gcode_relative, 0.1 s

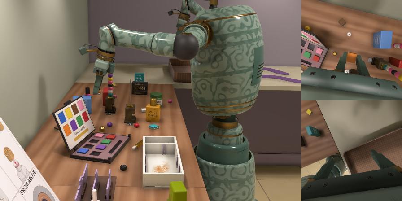R 408 -281 239, 25 9 -96, 34 -94 0, 110. L 335 585 143, 23 11 -97, 46 -89 1, 28. Base. Camera -485 1662 499, 46 -84 -28, -88 -48 2

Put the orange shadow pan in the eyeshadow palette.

T2 G91 G1 X-13.7 Y19.2 Z0.2 A-0.1 B0.0 C-1.1 S23.0
